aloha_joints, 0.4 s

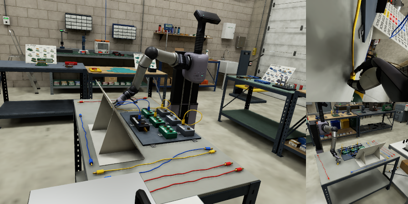R joints 125 58 -52 104 -15 56 -36, 149 -647 12, -30 -68 -67, 92 -40 0, 12, tips 12 23 104, 12 57 105, 6 37 62, -8 34 55. Torso joints 828. Base. Camera 1590 -775 503, -92 27 -29, 25 96 8
[2.178, 1.011, -0.914, 1.810, -0.258, 0.969, -0.631, 0.14, 0.012, 0.023, 0.104, 0.012, 0.057, 0.105, 0.006, 0.037, 0.062, -0.008, 0.034, 0.055, 0.828, 0.000, 0.000, 0.000]

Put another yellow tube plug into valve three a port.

[2.177, 1.013, -0.913, 1.809, -0.260, 0.969, -0.631, 0.06, 0.012, 0.027, 0.104, 0.012, 0.053, 0.105, 0.005, 0.037, 0.062, -0.008, 0.034, 0.055, 0.828, 0.000, 0.000, 0.000]
